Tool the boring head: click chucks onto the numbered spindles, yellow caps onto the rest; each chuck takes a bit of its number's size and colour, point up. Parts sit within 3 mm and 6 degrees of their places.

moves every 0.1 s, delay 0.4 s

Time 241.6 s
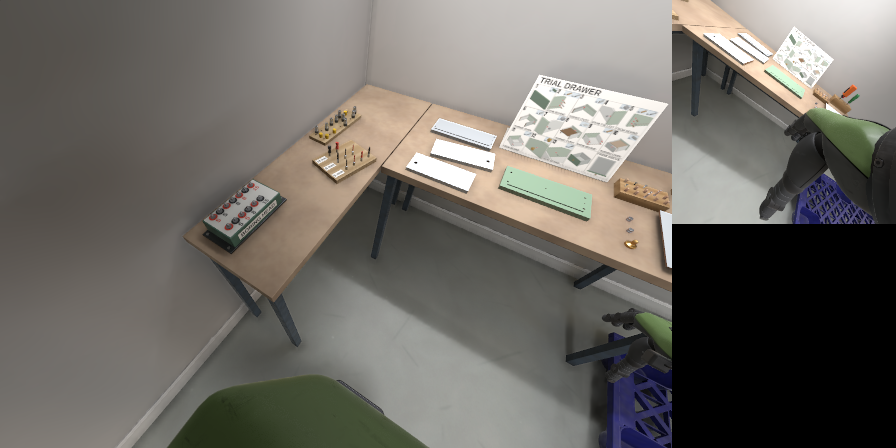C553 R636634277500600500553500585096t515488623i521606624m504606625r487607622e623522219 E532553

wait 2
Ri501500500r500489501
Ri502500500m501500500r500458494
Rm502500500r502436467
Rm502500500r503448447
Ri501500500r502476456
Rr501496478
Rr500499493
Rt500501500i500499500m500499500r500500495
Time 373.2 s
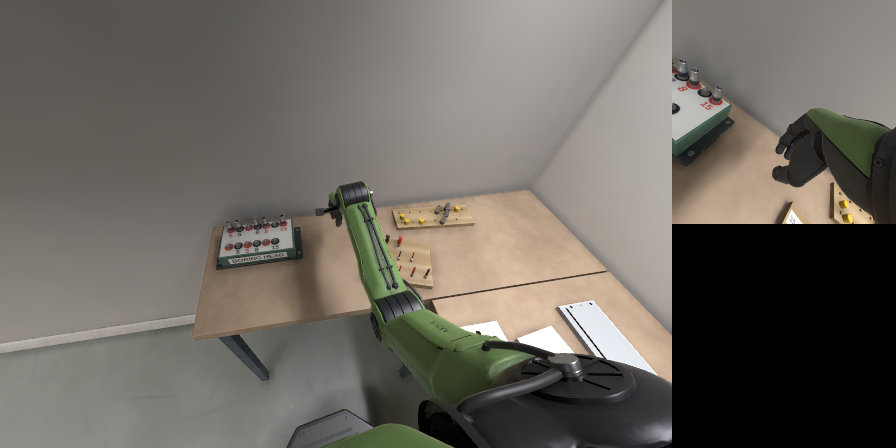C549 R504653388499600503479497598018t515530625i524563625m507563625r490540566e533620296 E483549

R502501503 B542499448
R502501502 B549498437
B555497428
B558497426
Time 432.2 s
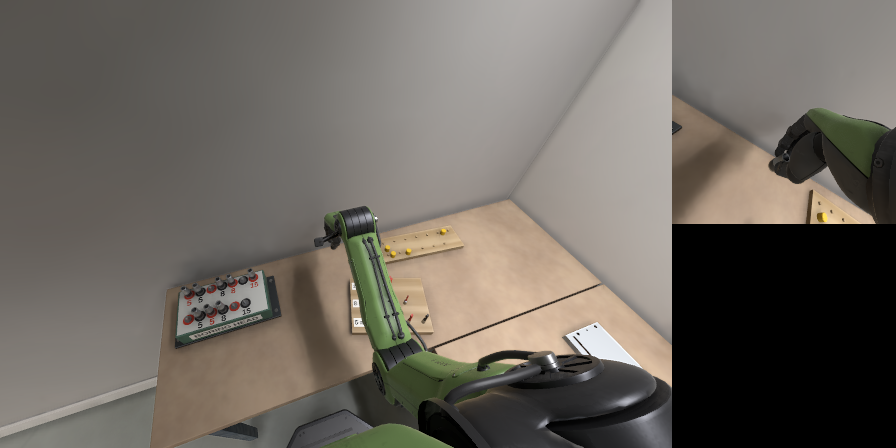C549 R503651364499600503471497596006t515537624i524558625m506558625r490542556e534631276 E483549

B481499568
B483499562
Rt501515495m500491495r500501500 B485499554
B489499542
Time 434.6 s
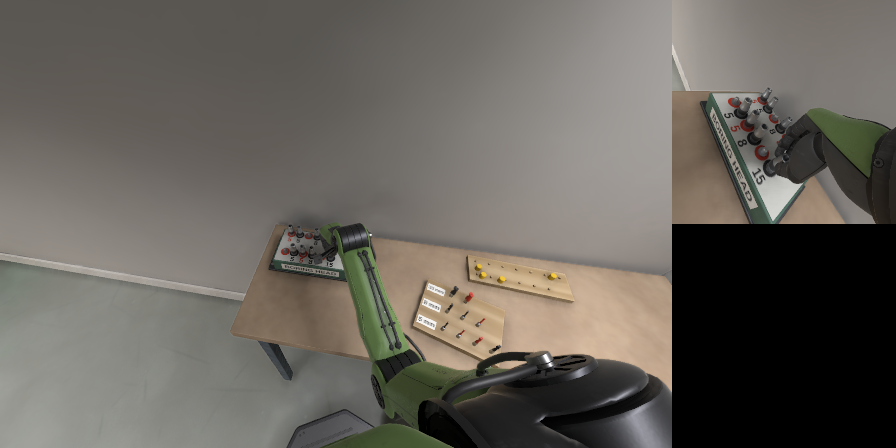C549 R500663363502600507463494593006t514536624i524557625m506558625r490543556e533632271 E483549

R500512496
R500517496
R501521496
R501523495t502516494i498492497m499492497
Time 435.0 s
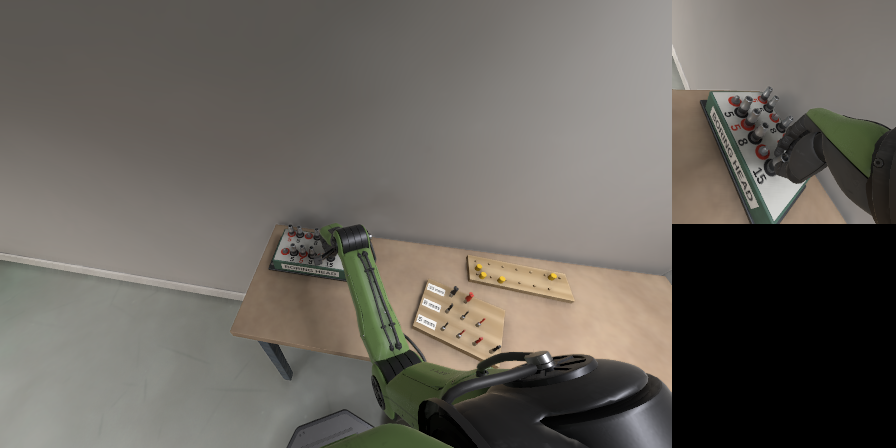C549 R500664364501600508463493593006t515536624i524557625m507558625r490543556e533632271 E483549

R501523495
hold
hold
R501525499t504518494i498490497m500489496
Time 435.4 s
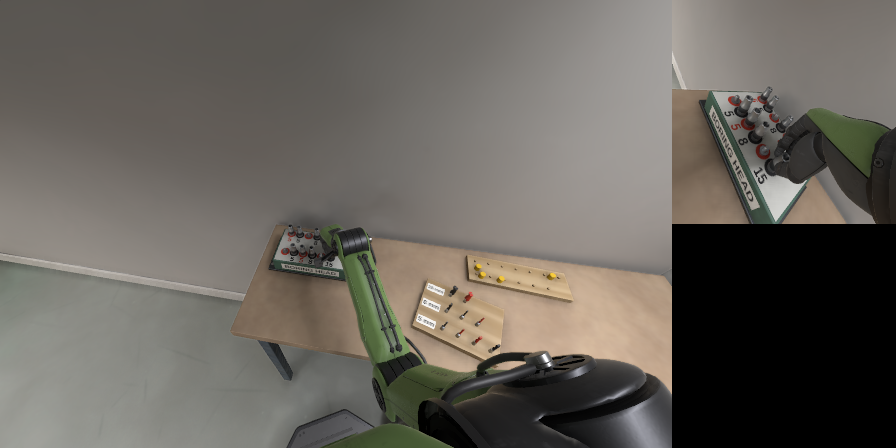C549 R500664365501599510463491592006t514537624i524557625m507559625r490543556e533633272 E483549

R501527501t505527488i497486494m499485493
Rt505529487i497485494m499485493
Ri497486494
Rt505524490i497489496m500488495
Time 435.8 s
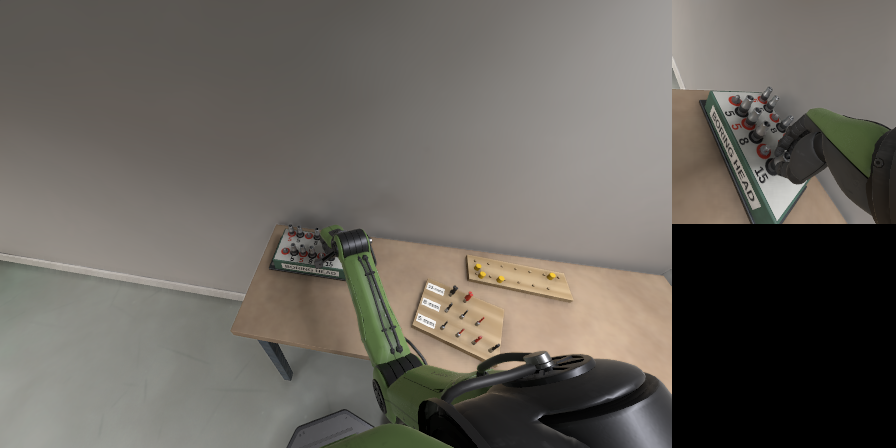C549 R500665366501599510463491593005t514537623i524557625m506558625r490543556e533633272 E483549

Rt504518493i497492497m501491496r500499501
R501525501t503513496i498495498m501494497r500499502
R501518503t503507498i499497499m501496499r500499503
R500509505496500499500
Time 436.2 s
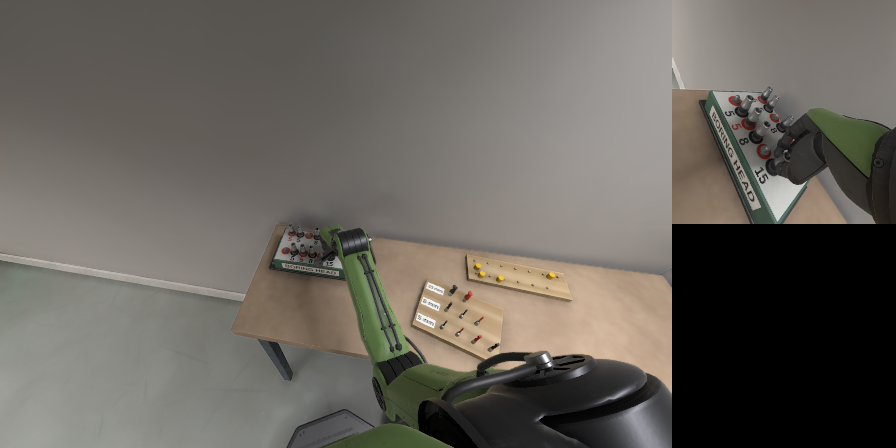C549 R500665366501599510463491593004t513538623i524556625m505558625r490543556e533633273 E483549

R499501507t502507499i499497500m500497500r500499503
R499494507t501508499i499498500r500499503
R500493506t501510498m500499500
Rt501513496m500499499
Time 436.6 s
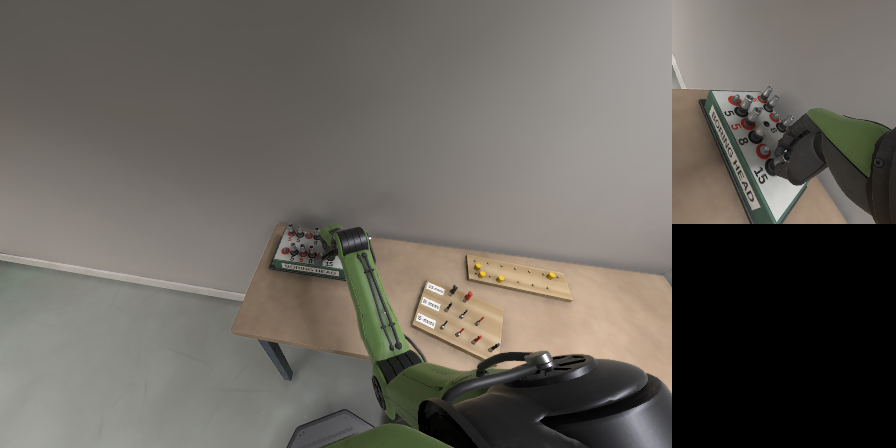C549 R500664366501600508463493593007t514535624i524556624m506557624r490542558e533632273 E483549

Rt501515495m500499499
Rt500517495i500498499
R499496504t500517495i500497499m500498499
R499495501t500518494
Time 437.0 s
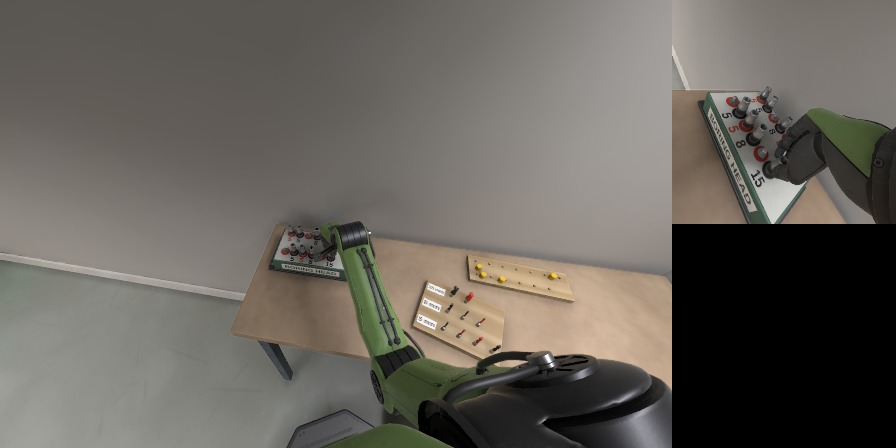C549 R500663365502600506463496593009t515532625i523556625m506554624r490541561e533632273 E483549

R500494497501499500500t500519494i499496499r500500499
R500494498t501519493i499494498m500496498
Rt501518494i498492497m500493497
R499495500t501519493i498490496r500500499
Rm499491496
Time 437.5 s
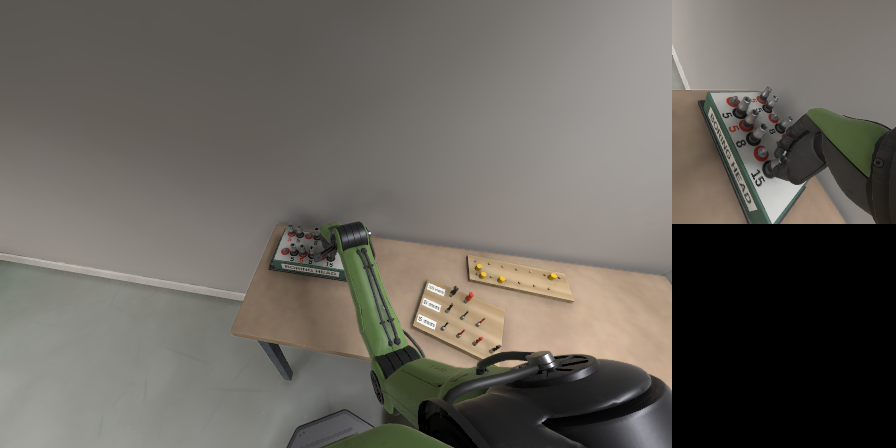C549 R500663364502600506463495593007t515535625i524557625m506555624r490541561e533632272 E483549

Rt501515495i498493498m499493497
Rt500505498i499498499m500498499
Rt500499500i500501500m501502500r500500501
Rt500498500i500503500m501503500
Rt500498500i500504500m500504500
Rt500497499i500505500m500504500
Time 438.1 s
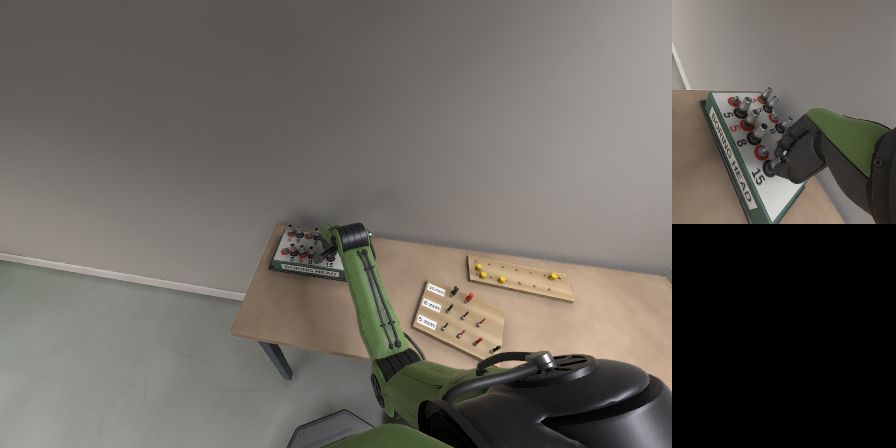C549 R500662364502600506463495593007t515534625i524557625m506555625r490541560e533632272 E483549

Rt500496499i500505500m500506500r500499502
Rt501498500r500499504
hold
Rr500500503
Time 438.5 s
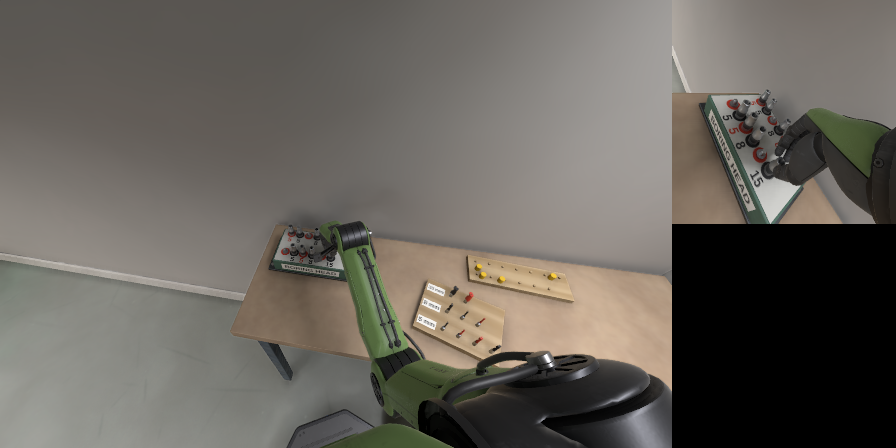C549 R500661364502600507463494593014t514531625i524561625m506559625r490541561e533632272 E483549

R500499499
R500494500
R501487500r500500501
R506480500500502500500
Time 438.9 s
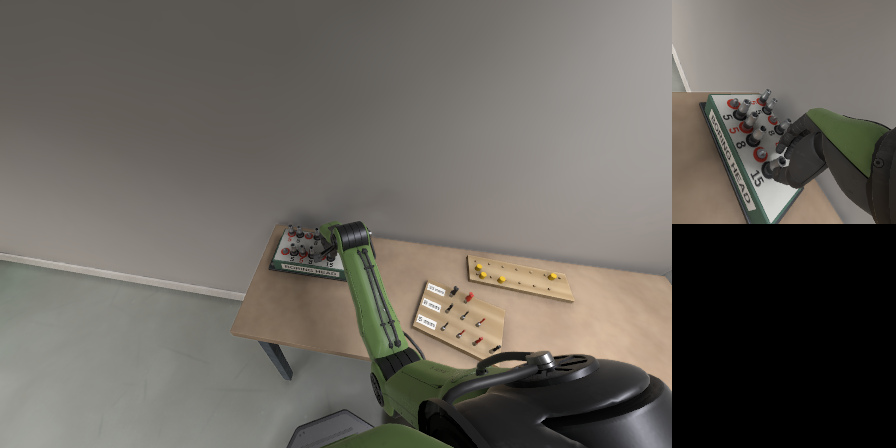C549 R500661364502600506463495593020t515529625i524564625m507564625r490540565e533632272 E483549

R513478501500504500500
R528485503500509500500
R542494505500515500500
R551500505500518500500
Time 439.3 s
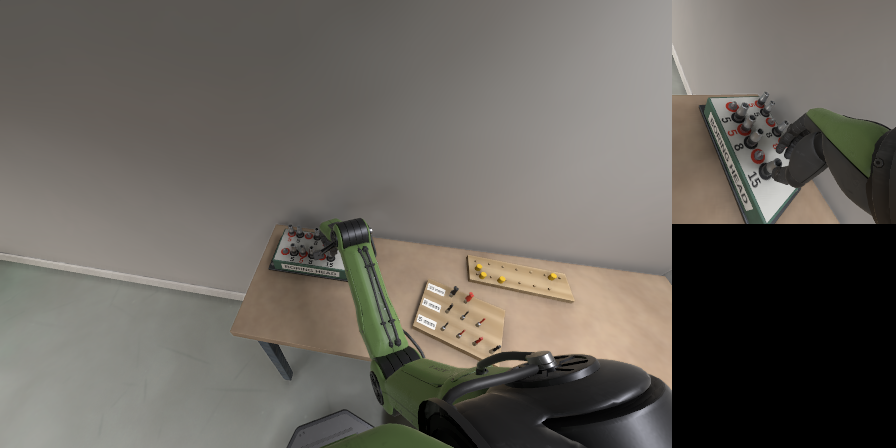C549 R501656364502600506464495593020t515529625i524564625m507564625r490540566e533632273 E483549

R552500505500519500500
R551500505499519500500
R549500505499519500500
R547500505500519500500
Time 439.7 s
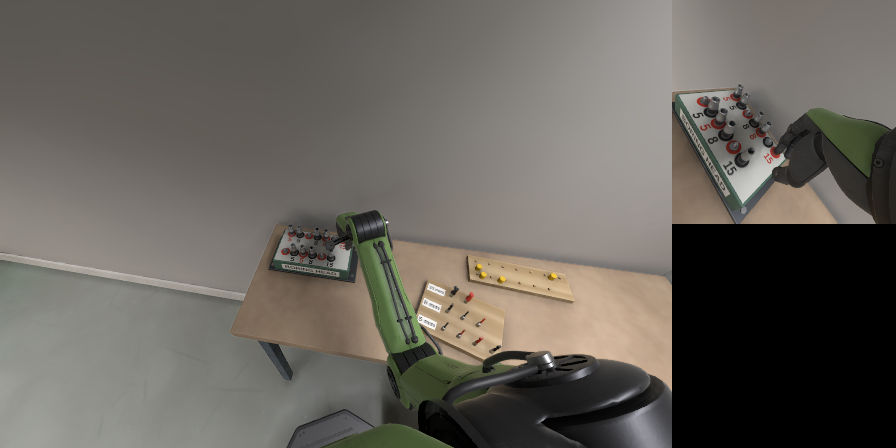C549 R517652366503600506482494598020t515529625i524564625m507564625r490540566e544632275 E483549

R547500505500519501500
R546500505500519501500
R544499505500519500500
R543499504500519500500
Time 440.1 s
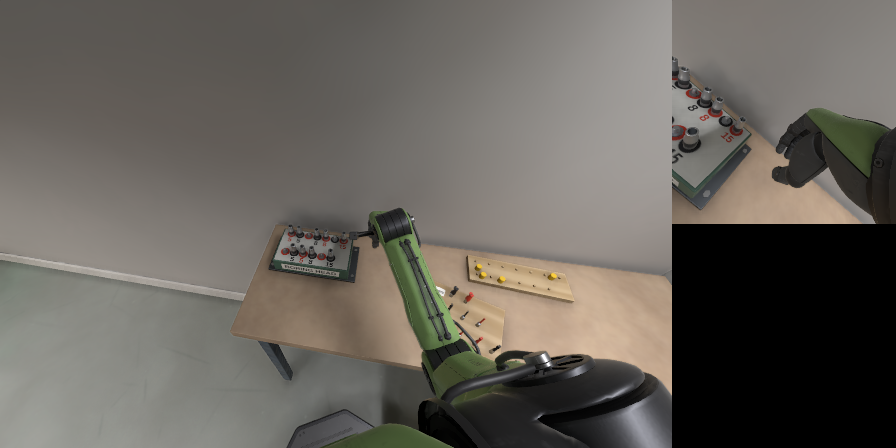C549 R537652368503600504510495599020t515529625i524564625m507564625r490540566e560629276 E483549

R542499504500519500500
R541499504500519500500
R540499504500519500500
R539499504500519501500
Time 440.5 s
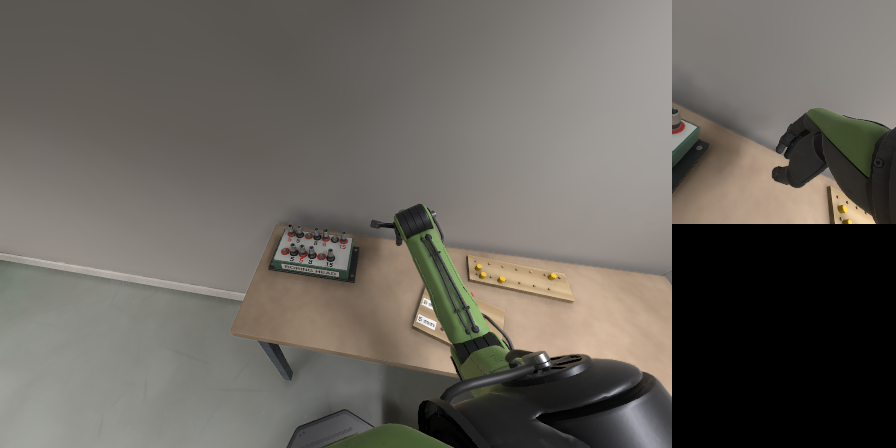C549 R556653370503600503538496592020t515529625i524564625m507564625r490540566e571625278 E483549

R537499504500518500500
R531499502500515500500
R523499501500512500500
R513499501500507500500
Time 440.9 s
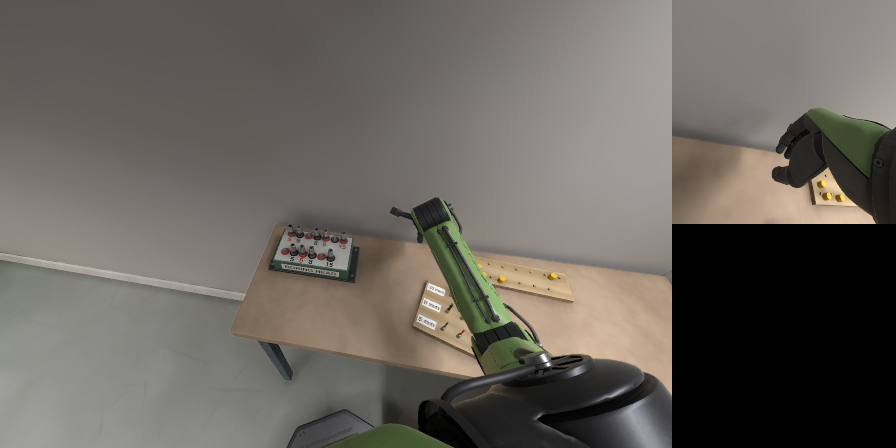C549 R573653372502600502562497578020t515529625i524564625m507564625r490540566e579620281 E483549

hold
hold
R500500499
hold
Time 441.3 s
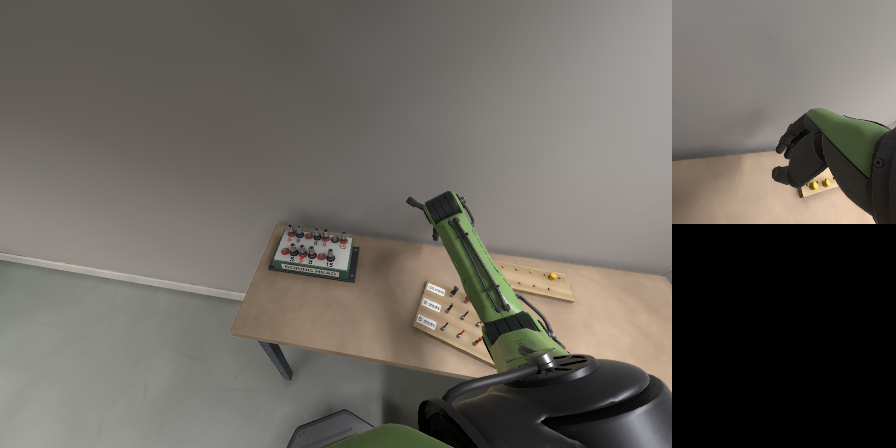C549 R583652373502600502576497565020t515529625i524564625m507564625r490540566e582617284 E483549

hold
B501500496
B505500483
B509500466
R501501500 B514499450
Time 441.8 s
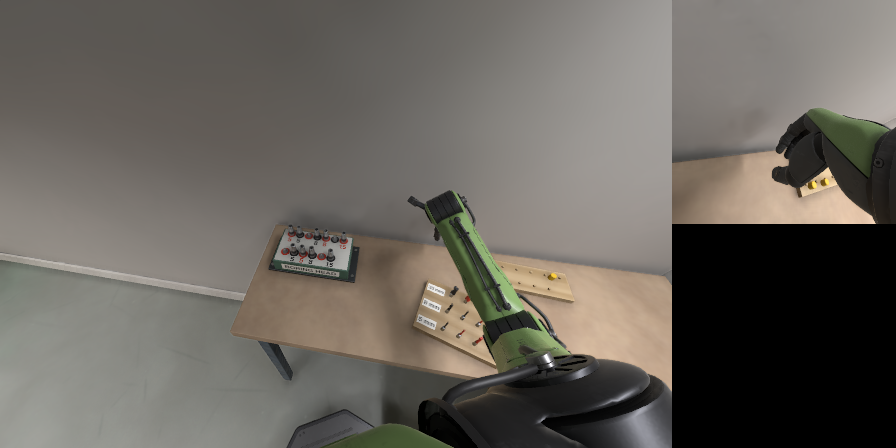C549 R583652372502600502575497566020t515529625i524564625m507564625r490540566e582617283 E483549

B517499439
R501500500 B518499434
B518499435
B516499441
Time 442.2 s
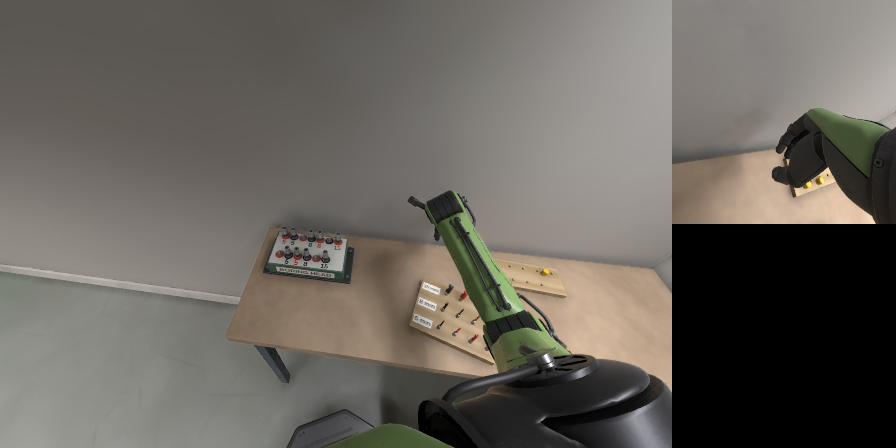C549 R584652372502600502575497566020t515529625i524564625m507564625r490540566e582617283 E483549

B513499451
B509500467
B505500485
R498499500
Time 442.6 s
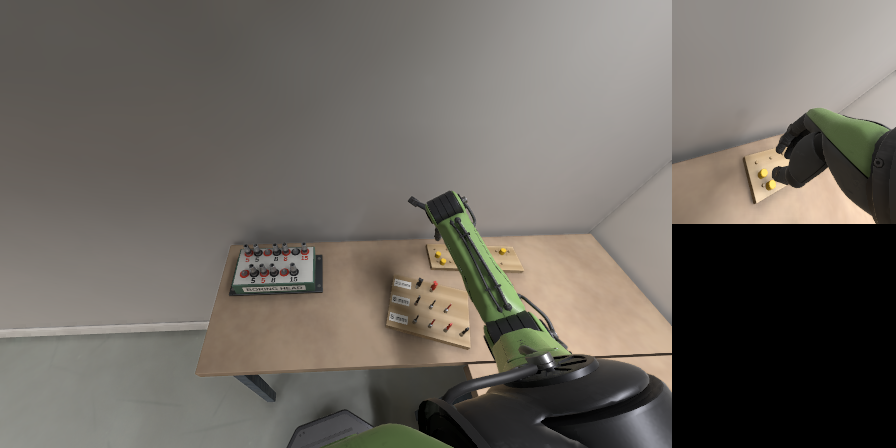C549 R584652372502600502575497566020t515529625i524564625m507564625r490540566e584617282 E483549

hold
hold
hold
hold
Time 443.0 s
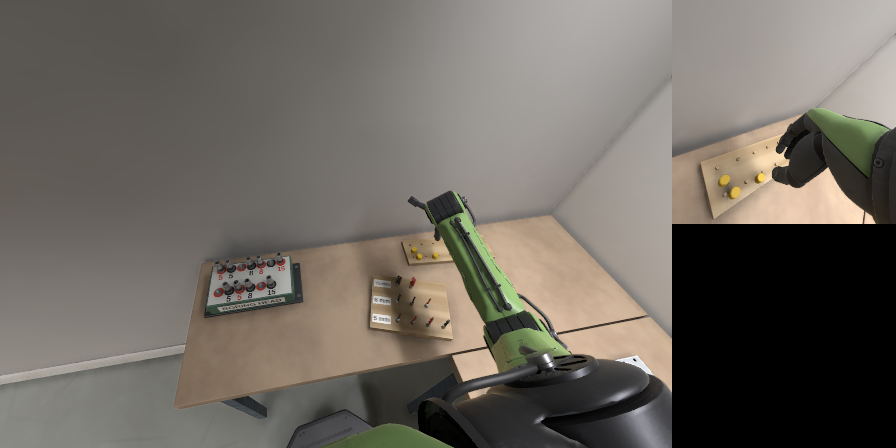C549 R583653372502600502575497566020t515529625i524564625m507564625r490540566e582617283 E483549

R503508500
R505518499500499500500
R507532498500496500500
R508542499500493500500
